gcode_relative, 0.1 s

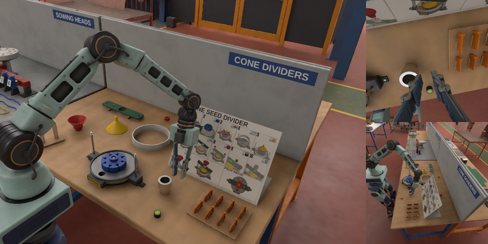R 465 -250 963, -28 -8 -96, 12 -99 5, 24. Base. Camera -275 -724 1714, 72 46 -52, 56 -83 5

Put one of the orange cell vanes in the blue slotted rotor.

G91 G1 X-7.4 Y-21.9 Z-0.4 A0.6 B-2.1 C-1.1 S24.2
